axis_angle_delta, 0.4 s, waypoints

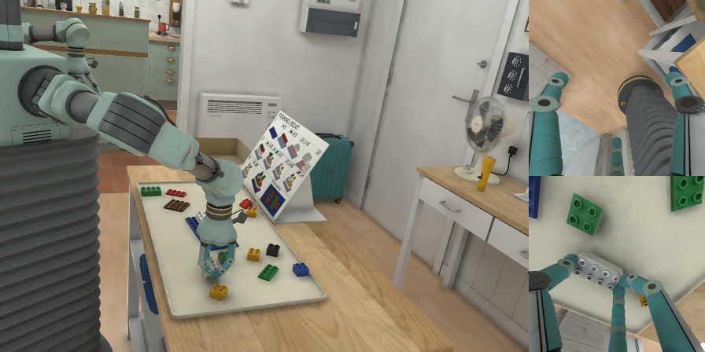R 222 -578 32, 0 1 -100, -46 -89 0, 40, tips 0 -67 146, 5 7 146, -5 7 146. L 417 407 230, 0 0 -100, 71 -71 0, 142, tips 0 82 147, 71 -41 147, -71 -41 147. Base. Camera -472 -1247 648, 73 58 -35, 65 -75 12

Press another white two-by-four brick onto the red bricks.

right position: 2.0 3.3 4.5; rotation: 0.00 0.01 -1.00 11.2; gripper: 3.8; thumb: 0.0 3.4 -0.2; index: -2.6 -2.0 -2.4; middle: 2.5 -1.9 -2.4
left position: 0.0 0.0 0.0; rotation: -0.89 0.46 0.02 0.1
base: 0.0 0.0 0.0
